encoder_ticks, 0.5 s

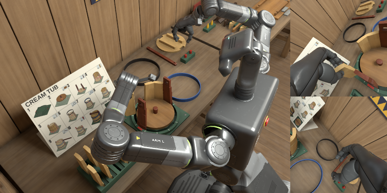R joints 103 81 -69 122 88 -84 33, 401 -330 302, 0 0 -100, 99 16 0, 40, tips 15 20 124, 24 74 126, 6 74 125, -10 40 66, -22 39 59. L joints 123 38 -113 112 87 -44 37, 469 53 225, 2 -2 -100, -74 68 -3, 10, tips 15 -34 124, 23 -59 125, 6 -58 125, -10 -43 56, -22 -42 51. Torso joints 269. Base. Camera -66 707 1146, 38 -55 -74, -85 -53 -4
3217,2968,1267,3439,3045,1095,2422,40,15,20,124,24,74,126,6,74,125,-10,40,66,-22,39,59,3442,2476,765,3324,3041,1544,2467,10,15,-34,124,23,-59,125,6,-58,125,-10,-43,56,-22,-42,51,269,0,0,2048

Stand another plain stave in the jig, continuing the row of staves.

3217,2967,1266,3440,3044,1095,2424,40,15,19,124,24,74,125,6,74,125,-10,40,66,-21,39,59,3431,2183,764,3240,2850,1343,3067,0,15,-42,122,23,-55,124,6,-55,123,-10,-43,56,-22,-42,51,270,0,0,2048
